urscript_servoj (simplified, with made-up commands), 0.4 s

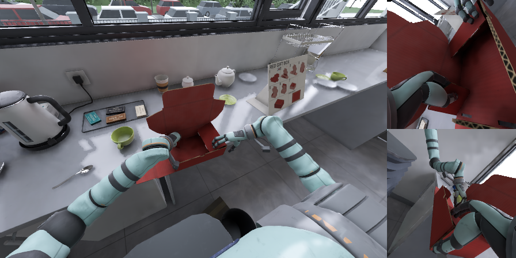R joints -5 48 15 115 128 -89 -28, 350 -307 909, 9 35 -93, 42 83 36, 69, tips 13 -1 105, 17 79 105, 3 83 105. L joints 50 9 -53 97 35 -80 43, 469 -123 889, 33 -2 -95, -59 78 -22, 0, tips 14 -42 102, 19 -51 104, 4 -51 104. Torso joints 256. Base. Head -25 42. Camera 124 -36 1381, 59 -31 -74, -42 -91 5
right: servoj([-0.0923, 0.8429, 0.2674, 2.0092, 2.2299, -1.5462, -0.4967])
right: rq_move(36)
right: set_thumb([0.013, -0.001, 0.105])
right: set_index([0.017, 0.079, 0.105])
right: set_middle([0.003, 0.083, 0.105])
left: servoj([0.8798, 0.1578, -0.9298, 1.6929, 0.6106, -1.3933, 0.7457])
left: rq_move(255)
left: set_thumb([0.014, -0.042, 0.102])
left: set_index([0.019, -0.051, 0.104])
left: set_middle([0.004, -0.051, 0.104])
set_torso([0.256])
set_base([0.000, 0.000, 0.0000])
set_head([-0.4368, 0.7328])

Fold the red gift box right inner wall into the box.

right: servoj([0.0897, 0.8578, 0.1885, 1.9290, 2.1932, -1.6684, -0.7448])
right: rq_move(48)
right: set_thumb([0.013, 0.003, 0.105])
left: servoj([0.8820, 0.1599, -0.9360, 1.6792, 0.6188, -1.3767, 0.7320])
left: set_thumb([0.022, -0.060, 0.092])
left: set_index([0.017, -0.033, 0.095])
left: set_middle([0.004, -0.047, 0.101])
